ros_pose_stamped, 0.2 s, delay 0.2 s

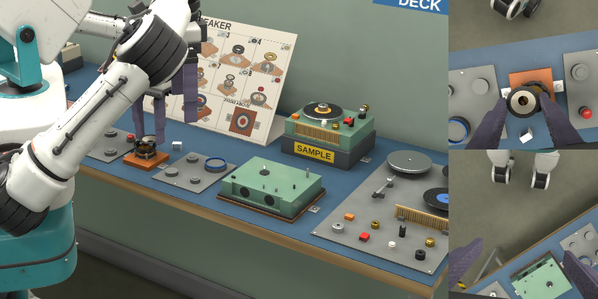R 369 49 1119, 0 0 -100, 0 100 0, 128. L 341 379 896, 1 -1 -100, -68 74 -1, 52. Camera 135 -1271 1684, 21 87 -45, 97 -23 0
right_pose: {position: {x: 0.3689, y: 0.0493, z: 1.1194}, orientation: {x: 0.000, y: -1.000, z: -0.001, w: 0.000}}
right_gripper: {position: 0.1280}
left_pose: {position: {x: 0.3408, y: 0.3792, z: 0.8960}, orientation: {x: -0.363, y: 0.932, z: -0.005, w: 0.001}}
left_gripper: {position: 0.0524}

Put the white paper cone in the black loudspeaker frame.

right_pose: {position: {x: 0.3691, y: 0.0495, z: 1.1197}, orientation: {x: 0.000, y: -1.000, z: 0.000, w: 0.000}}
left_pose: {position: {x: 0.3304, y: 0.3940, z: 0.8890}, orientation: {x: -0.363, y: 0.932, z: 0.000, w: 0.001}}
left_gripper: {position: 0.0506}
